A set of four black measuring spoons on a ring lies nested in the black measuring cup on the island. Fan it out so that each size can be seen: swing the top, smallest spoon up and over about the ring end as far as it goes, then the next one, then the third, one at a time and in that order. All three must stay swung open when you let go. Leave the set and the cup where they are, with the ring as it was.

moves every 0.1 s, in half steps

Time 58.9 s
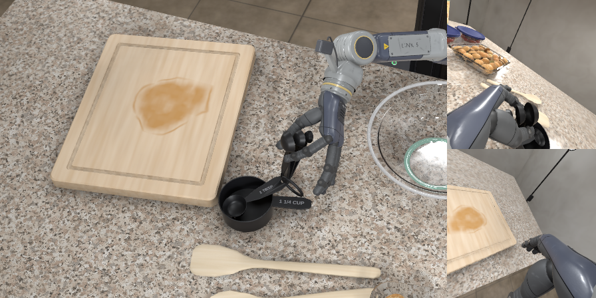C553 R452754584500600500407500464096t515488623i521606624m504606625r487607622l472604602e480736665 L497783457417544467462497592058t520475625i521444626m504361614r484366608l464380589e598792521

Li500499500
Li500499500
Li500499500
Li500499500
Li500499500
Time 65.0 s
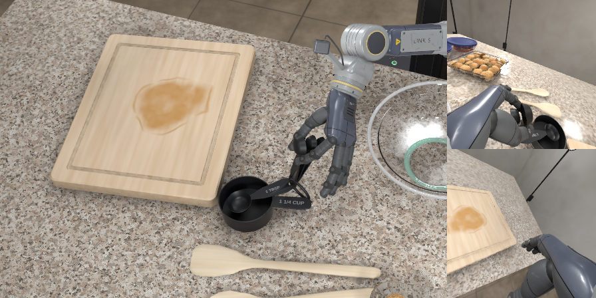C553 R452754584500600500407500464096t515488623i521606624m504606625r487607622l472604602e480736665 L502782455427566481474499597058t520474625i521440626m504361614r484366608l464380589e601781515

L508498491501516496500e513484494
L505498490499516498500e512490497
L504500491499514498500
L504498491499514498500
L502498493500514500500
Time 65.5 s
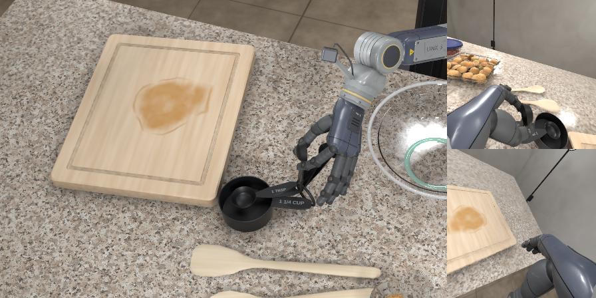C553 R452754584500600500407500464096t515488623i521606624m504606625r487607622l472604602e480736665 L503782452427568492488499599058t520474625i521440626m504361614r484366608l464380589e604778514

L502498493500512500500
L500496494500512500500
L500496494501510502500
L501496496499508502500
L501498498500506500500
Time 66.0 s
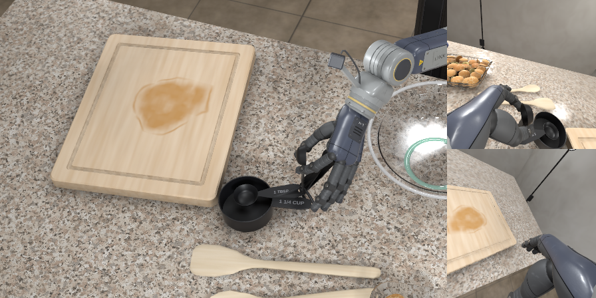C553 R452754584500600500407500464096t515488623i521606624m504606625r487607622l472604602e480736665 L503782450426568500499499600058t520474625i521440626m504361614r484366608l464380589e605777514

hold
hold
hold
L500498500499500498500
L497498497
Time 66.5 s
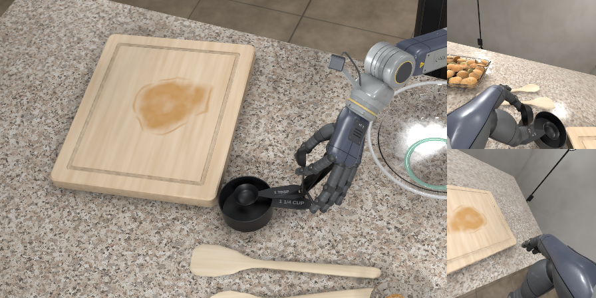C553 R452754584500600500407500464096t515488623i521606624m504606625r487607622l472604602e480736665 L503782449427568501500498600058t520474625i521440626m504361614r484366608l464380589e604776513

L495498497499500496500
L495498497498500494500
L492498500498502494500
L488498503499502496500
L489498505499500498500
